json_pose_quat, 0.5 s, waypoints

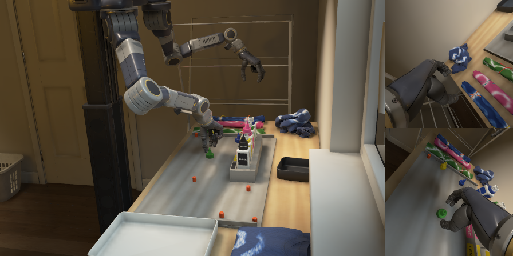R 334 -26 57, 0 -1 -100, 26 97 0, 47, tips 15 15 125, 23 78 125, 6 78 125, -10 40 66, -22 39 59. L 463 459 228, 0 0 -100, -97 26 0, 60, tips 15 -9 124, 24 -84 125, 7 -84 125, -10 -40 66, -22 -39 60. Base. Camera 652 -1601 674, -22 92 -32, 97 22 -5
{"right": {"position": [0.334, -0.026, 0.057], "rotation": [0.001, 0.131, 0.991, -0.002], "gripper": 0.047, "thumb": [0.015, 0.015, 0.125], "index": [0.023, 0.078, 0.125], "middle": [0.006, 0.078, 0.125], "ring": [-0.010, 0.040, 0.066], "little": [-0.022, 0.039, 0.059]}, "left": {"position": [0.463, 0.459, 0.228], "rotation": [0.000, 0.608, -0.794, 0.001], "gripper": 0.060, "thumb": [0.015, -0.009, 0.124], "index": [0.024, -0.084, 0.125], "middle": [0.007, -0.084, 0.125], "ring": [-0.010, -0.040, 0.066], "little": [-0.022, -0.039, 0.060]}, "base": [0.000, 0.000, 0.000]}

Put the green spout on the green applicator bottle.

{"right": {"position": [0.335, -0.026, 0.029], "rotation": [0.001, 0.136, 0.991, -0.002], "gripper": 0.032, "thumb": [0.015, 0.024, 0.125], "index": [0.023, 0.069, 0.126], "middle": [0.006, 0.070, 0.125], "ring": [-0.010, 0.041, 0.066], "little": [-0.021, 0.039, 0.059]}, "left": {"position": [0.463, 0.459, 0.227], "rotation": [-0.002, 0.611, -0.792, 0.001], "middle": [0.006, -0.084, 0.125], "little": [-0.021, -0.039, 0.060]}}
